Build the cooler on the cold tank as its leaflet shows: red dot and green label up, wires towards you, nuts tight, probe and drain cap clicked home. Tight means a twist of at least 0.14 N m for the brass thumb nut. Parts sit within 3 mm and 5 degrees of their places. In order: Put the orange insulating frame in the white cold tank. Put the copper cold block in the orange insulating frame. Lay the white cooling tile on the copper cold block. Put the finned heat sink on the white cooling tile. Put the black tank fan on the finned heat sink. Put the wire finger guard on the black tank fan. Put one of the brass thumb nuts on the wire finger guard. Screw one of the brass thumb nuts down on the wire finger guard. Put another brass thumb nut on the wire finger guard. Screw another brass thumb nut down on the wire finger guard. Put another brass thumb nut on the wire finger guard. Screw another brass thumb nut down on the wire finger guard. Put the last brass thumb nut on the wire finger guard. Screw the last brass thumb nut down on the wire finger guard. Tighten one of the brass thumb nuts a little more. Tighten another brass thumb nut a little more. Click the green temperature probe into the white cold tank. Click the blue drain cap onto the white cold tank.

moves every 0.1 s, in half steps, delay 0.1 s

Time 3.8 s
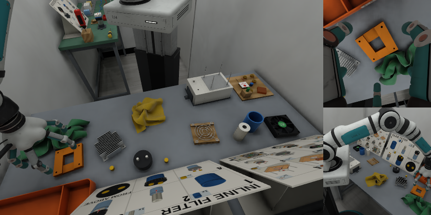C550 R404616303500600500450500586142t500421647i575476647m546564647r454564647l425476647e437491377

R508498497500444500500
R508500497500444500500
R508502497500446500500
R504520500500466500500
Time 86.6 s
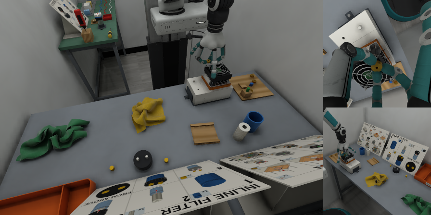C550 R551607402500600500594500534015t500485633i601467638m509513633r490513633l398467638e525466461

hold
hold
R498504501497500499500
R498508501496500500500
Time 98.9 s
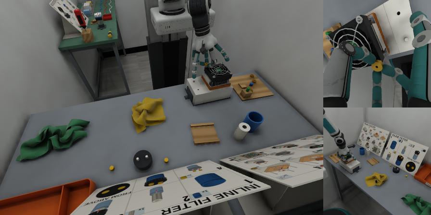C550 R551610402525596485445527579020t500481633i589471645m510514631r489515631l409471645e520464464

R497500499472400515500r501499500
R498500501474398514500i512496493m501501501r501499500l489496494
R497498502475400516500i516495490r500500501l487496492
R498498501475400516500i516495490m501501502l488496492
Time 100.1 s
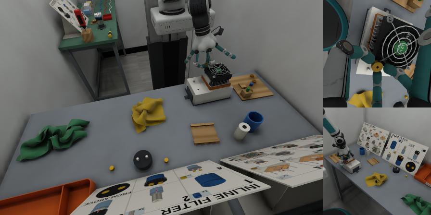C550 R552610402525596485480490403023t500480632i610464632m512516633r489516632l388463630e520464464

R497498502473400517500i504499496
R498498501473400517500
R498500501475400516500i504499496l498499498
R498500501475400516500
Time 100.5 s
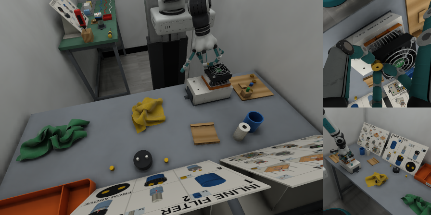C550 R552610402525596484552473419023t500480632i610465632m512516633r489516632l389464631e520464464

R498498501474400514500
R498498501474398514500l499500499
R497498502473400517500
R496500500473400517500
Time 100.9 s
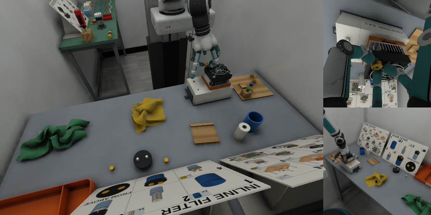C550 R552610402525596485594472481023t500480632i611464631m512516633r489516632l388463630e520464464

R498500501475400516500
R498498501474400514500
R498498501472400515500l498499498
R497498502475406516500t500501500i502499498m499499500r501499500
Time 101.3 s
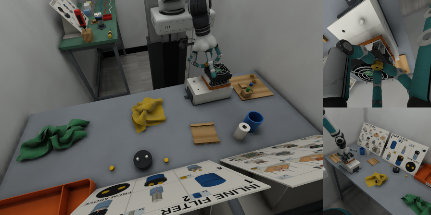C550 R552610402525596485583487554023t500480632i611464631m512516633r489516632l389464631e520464464

R498500501485440510500t500505500m497496500r503496500
hold
Rt500505500m497496500r503496500
R497498502t500500499m499499499r500499499
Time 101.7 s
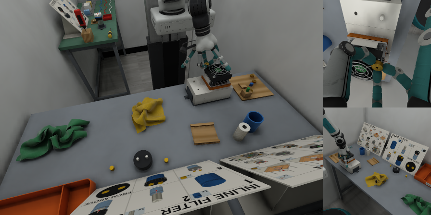C550 R552610402525596485559498581017t500484633i612464630m510513633r491513633l387463629e520464464

Rt500502497i499500500m498498497r502497497l502501502
Rt500505495i496501504m497496495r503495495l505502505
R497498499502508499500t500506496i493502506m497495496l507502506
R497498499510542494500i494502505m497496497r504495496l507502506
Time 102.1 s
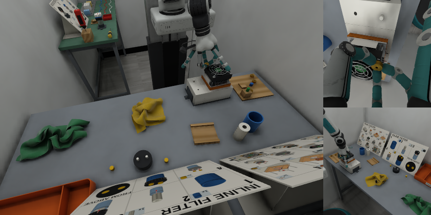C550 R552610402525596485560497580015t500484631i608465633m509512632r491513632l390464632e520464464

R498496501520578487500i494502505l506502505
R497496502525596484500i495502504m496496497l506502505
R497498502527600483500l505502504
R497498502527602483500m495496496
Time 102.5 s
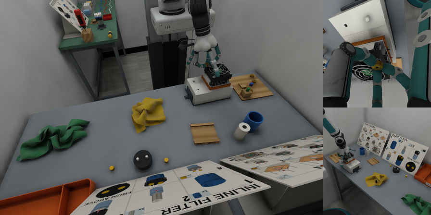C550 R552610402525596484592482535015t500485631i602467639m510512632r492513632l397467638e520464464

R497498502525602484500
R498498501525600484500
R499498503527600483500
R498498501527600483500
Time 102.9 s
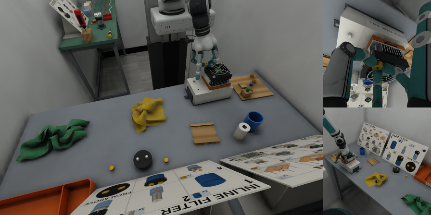C550 R551610402525596484587471460015t500485630i601468640m510512633r492513632l400468640e520464464

R498498501527600483500
R498496501525600484500
R498496501525602484500
R498498501525602484500t500504499i499500501m494495495l501500500
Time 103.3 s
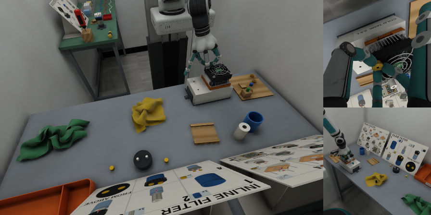C550 R551610402524596484532477408015t500485631i601468640m510512633r492513632l400468640e520464464

R498498501527600483500
R498498501527600483500
R498498501525600484500l504501502
R499500503525600484500l506502503
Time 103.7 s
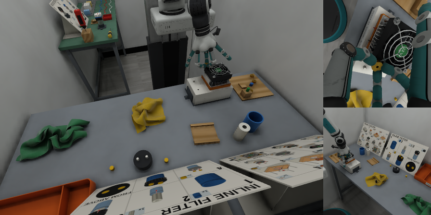C550 R551610402525596485459496409014t500484632i599468640m509512633r492512631l401468640e520464464

R499500503525600484500
R498498501527602483500t500505496m495496495r502496498l505502503
R500498500527602483500r502496499l505502503
R500500500525600484500
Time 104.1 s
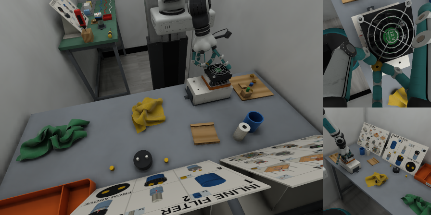C550 R551610402525596485409518462014t500484633i599468640m509511632r492512630l408470644e520464464

R500500500525600484500
R501498502525600484500t500507494m496497497l501500500
R500498500527600483500
R500500500527600483500
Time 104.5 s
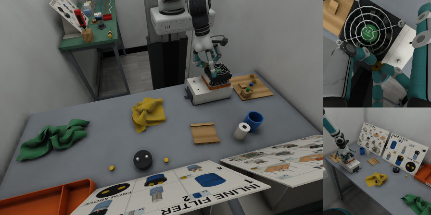C550 R551610402525596485411529537014t500484632i599468640m510511631r492512631l411471645e520464464

R500502500525602484500
R500500500525602484500
R500500500525600484500
R500502500527600483500
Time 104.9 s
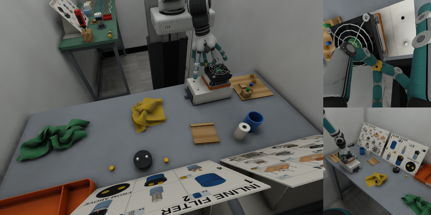C550 R551610402525596484465524590014t500485631i599468640m509511631r492513632l411471645e520464464

R500502500524592485500t500503498m497498499r501496498
R500500500514556491500t500501500m499499500r501499500
R500500500502508499500t500499500m501500500r500500499
R500502500490456506500r500500499
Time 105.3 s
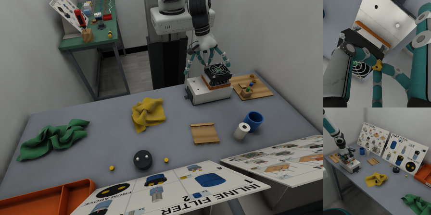C550 R551610402525596484516512598015t500485632i599468640m510511631r491513633l411471645e520464464

R498502501480418513500t500499500m500501500r499500499
R497500499475400516500t500499500r499501500
R497500499473398517500t500498500m501502500r499502500
R500500500472398515500t500498500m502502500r499502500
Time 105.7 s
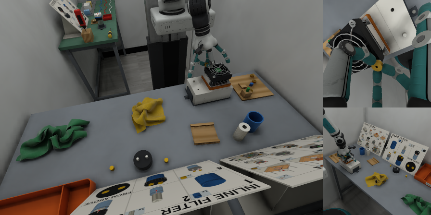C550 R551610402525596485458525587018t500483632i599468640m510513631r490514632l411471645e520464464

R498498501474400514500t500498500
R498498501475400516500t500499500
R498498501475400516500i504499497l493498497
R498500501474400514500i507498495m500501501l485495491
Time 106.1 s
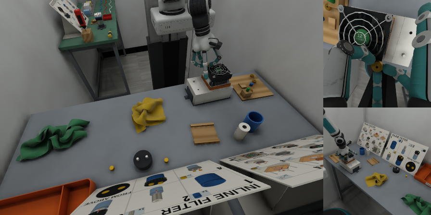C550 R552610402525596485409528530022t500481632i599468640m512515631r489516632l411471645e520464464

R497500502474398514500t500500501i510497492r499500500l485495491
R497498502473398517500l487496491
R497498499473400517500t500499501m500501501l490497492
R498498501474400514500i504498497l493498494
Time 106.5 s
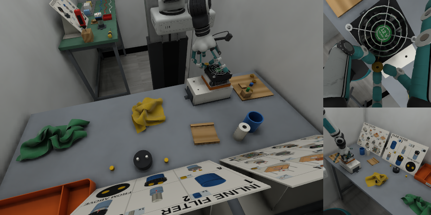C550 R552610402524596484412515455023t500481633i608465634m511515632r489516632l394465635e520464464

R498500501474400514500
R498498501475400516500i504498496l497499497
R498498501473400517500
R498498501474400514500
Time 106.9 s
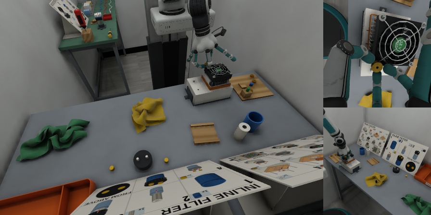C550 R552610402525596485465494406023t500480633i611463630m511516633r488516632l388464630e520464464

R497500502475400516500i501500499
R496500500475400516500
R497498499473400517500
R498498501472400515500
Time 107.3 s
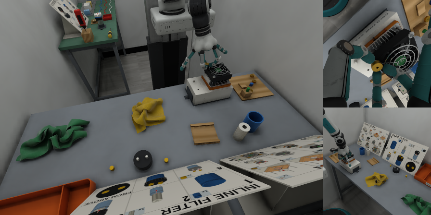C550 R551610402525596485538476411023t500480633i613463629m511516633r488516632l387463629e520464464

R498498501474398514500
R498500501475400516500
R498500501473400517500
R498498501473400517500
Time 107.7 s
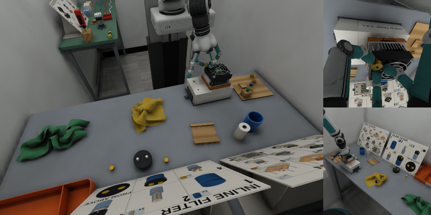C550 R552610402525596484590471466023t500480633i613463629m511516633r488516632l387463629e520464464

R497498502475400516500
R497498502475400516500
R498500501474400514500
R498500501474400514500
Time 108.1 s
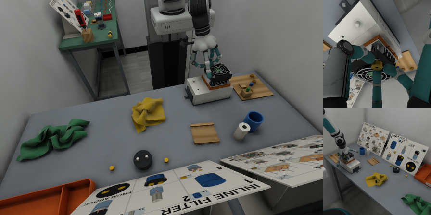C550 R552610402525596485590483541023t500480633i613463629m511516633r488516632l387463629e520464464

R498498501476412515500t500503500m499498500r501498500
R497498499486450509500t500505500m497496500r503496500
Rt500505500
Rt500505500m497496500r503496500
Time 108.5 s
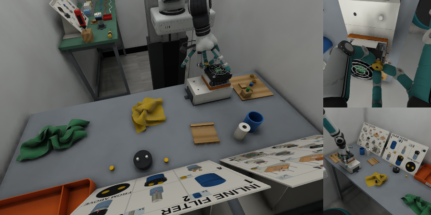C550 R552610402525596485559498580018t500483633i613463629m510514633r490513633l387463629e520464464

R497498502500500500500t500501498i499500501m499499498r501500498l501500501
Rt500503496i495502505m498497496r502498497l505501504
R498500501t500504495i494502505m498496496r503497496l506502505
R498498501503512498500t500503497i494502505m498497497r502498497l506502505
